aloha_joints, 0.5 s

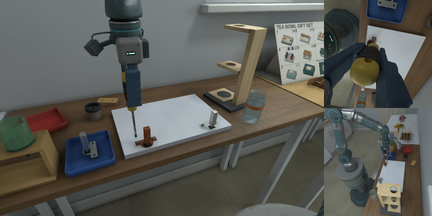R joints -10 10 115 0 55 115, 467 74 162, 0 -1 -100, 97 -25 0, 27. Torso joints 55. Base. Camera 88 210 378, 73 -43 -53, -50 -86 1
[-0.172, 0.176, 2.003, -0.009, 0.959, 2.001, 0.30, 0.055, 0.000, 0.000, 0.000]

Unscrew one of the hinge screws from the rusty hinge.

[-0.166, 0.170, 2.046, 0.001, 0.924, 1.998, 0.21, 0.055, 0.000, 0.000, 0.000]
